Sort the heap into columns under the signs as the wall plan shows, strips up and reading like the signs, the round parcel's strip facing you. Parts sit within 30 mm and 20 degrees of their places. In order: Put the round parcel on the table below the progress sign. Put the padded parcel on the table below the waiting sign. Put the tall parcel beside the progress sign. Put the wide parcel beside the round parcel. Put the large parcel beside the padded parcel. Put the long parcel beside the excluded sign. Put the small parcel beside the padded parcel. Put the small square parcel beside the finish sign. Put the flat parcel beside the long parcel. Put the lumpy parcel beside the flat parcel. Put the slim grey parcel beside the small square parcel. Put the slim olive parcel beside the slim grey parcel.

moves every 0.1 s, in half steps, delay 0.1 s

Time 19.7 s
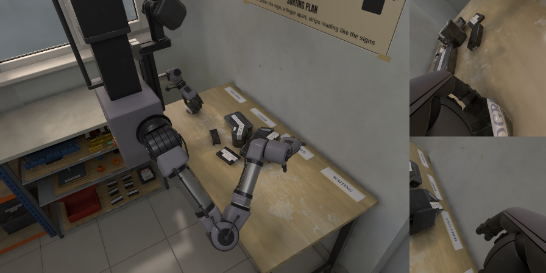C541 R561713457526595517537474589096t515488623i526605624m505606625r484606622l460602603e492714377 L452760623513598512431500573096t515509624i525399626m505397625r484398622l461402605e370701588

L499494498t500501500i501495498r500499500
L499480498
L496462498i500499500
L493446497
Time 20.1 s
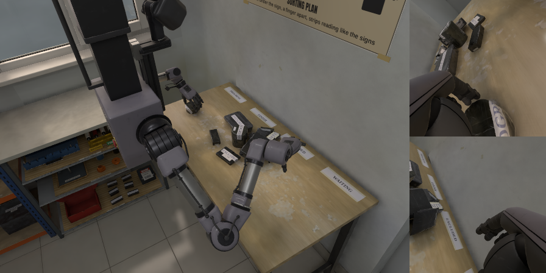C541 R561713457526595517537474589096t515488623i526605624m505606625r484606622l460602603e492714377 L452756623513598512431500573096t515510624i526398625m505397625r484397622l461400604e368697589

L493430497i500499499
L496412498i500501500
L499412498
L500420500
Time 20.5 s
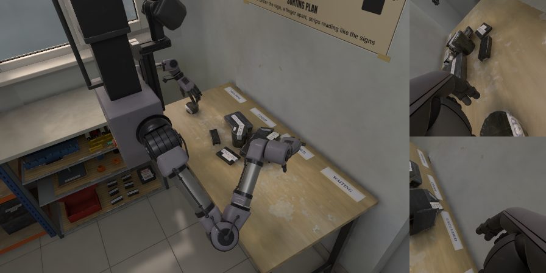C541 R561713457526595517537474589096t515488623i526605624m505606625r484606622l460602603e492714377 L451740622513598512431500573096t515510624i526397625m505397625r484397622l461400604e362676596

L500438500
L500458500
L500476500
L500490500
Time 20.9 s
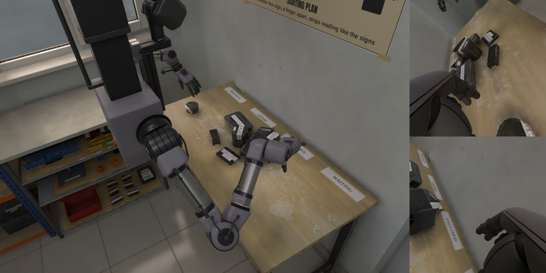C541 R561713457526595517537474589096t515488623i526605624m505606625r484606622l460602603e492714377 L451730622513598512431500573096t515510624i526397625m505397625r484397622l461400604e362660599

L500498500
hold
hold
B500495500
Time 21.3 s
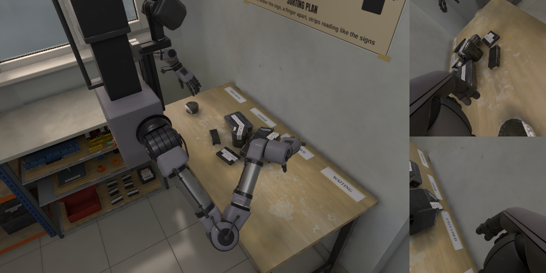C541 R561713457526595517537474589096t515488623i526605624m505606625r484606622l460602603e492714377 L451730622513598512431500573096t515510624i526397625m505397625r484397622l461400604e362660599

B500483500
B500467500
B500457500
B500457500
